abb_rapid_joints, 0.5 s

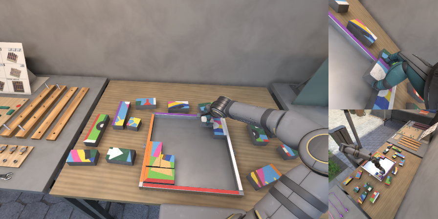R joints 58 45 68 109 97 -34 -123, 553 -9 76, 0 0 -100, 100 -2 0, 53, tips 13 7 104, 18 72 105, 3 72 105. Torso joints 495. Base. Camera 21 164 669, 70 5 -71, 7 -100 0
MoveAbsJ [57.6,45.0,68.2,108.9,96.8,-33.8,-123.3], vmax, fine, tool0;
g_MoveTo 52.9;
Set_thumb [12.5,6.5,104.4];
Set_index [17.8,71.7,105.3];
Set_middle [3.4,72.2,105.3];
Set_torso [495.0];
Set_base [0.0,0.0,0.0];

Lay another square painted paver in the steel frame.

MoveAbsJ [54.2,47.5,62.0,109.7,88.2,-30.4,-115.9], vmax, fine, tool0;
g_MoveTo 37.9;
Set_thumb [14.2,30.8,100.8];
Set_index [17.4,57.2,103.7];
Set_middle [3.6,63.1,104.2];
Set_base [0.0,0.1,0.0];
